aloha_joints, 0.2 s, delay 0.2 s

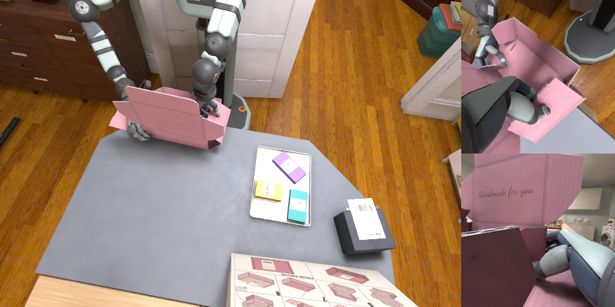R joints 75 41 57 86 -36 9 -47, 607 -91 15, 32 80 -50, 90 -9 42, 48, tips 24 14 104, 17 75 105, 3 74 105, -10 69 102. L joints 128 -11 5 76 -10 -50 -72, 546 118 87, 1 55 -83, 2 83 55, 0, tips 12 -25 104, 18 -36 103, 4 -37 104, -10 -38 102. Torso joints 743. Base. Camera 1041 231 765, -47 -4 -88, -17 98 5
[2.232, -0.189, 0.083, 1.330, -0.175, -0.874, -1.260, 0.00, 0.012, -0.025, 0.104, 0.018, -0.036, 0.103, 0.004, -0.037, 0.104, -0.010, -0.038, 0.102, 1.311, 0.721, 0.996, 1.497, -0.627, 0.163, -0.824, 0.60, 0.024, 0.014, 0.104, 0.017, 0.075, 0.105, 0.003, 0.074, 0.105, -0.010, 0.069, 0.102, 0.743, 0.000, 0.000, 0.000]

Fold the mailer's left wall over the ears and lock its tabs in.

[2.255, -0.009, 0.130, 1.350, -0.286, -0.887, -1.298, 0.00, 0.012, -0.024, 0.104, 0.018, -0.037, 0.104, 0.004, -0.038, 0.104, -0.011, -0.039, 0.102, 1.301, 0.714, 0.990, 1.483, -0.627, 0.159, -0.833, 0.74, 0.013, 0.003, 0.105, 0.018, 0.074, 0.105, 0.003, 0.074, 0.105, -0.010, 0.069, 0.102, 0.743, 0.000, 0.000, 0.000]
